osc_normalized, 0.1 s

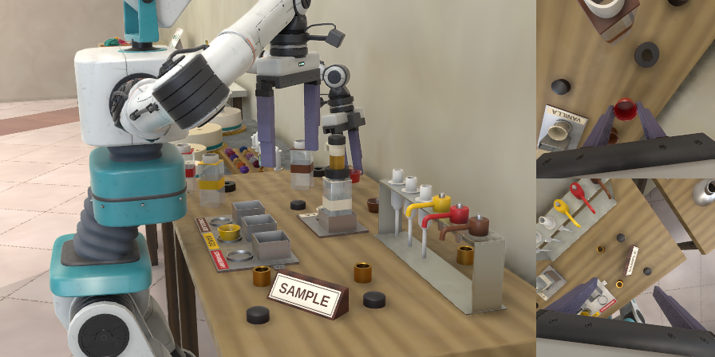R 290 -340 1092, 0 0 -100, -74 -67 0, 128. L 609 232 888, 11 -13 -98, 81 59 1, 50. Base. Camera -25 -1520 1364, 22 94 -25, 97 -23 -3

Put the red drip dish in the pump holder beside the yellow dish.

[0.000, 0.000, 0.000, 0.000, 0.000, 0.000, -1.00, -0.137, -0.086, 0.035, 0.000, 0.004, -0.152, 0.30, 0.000, 0.000, 0.000]
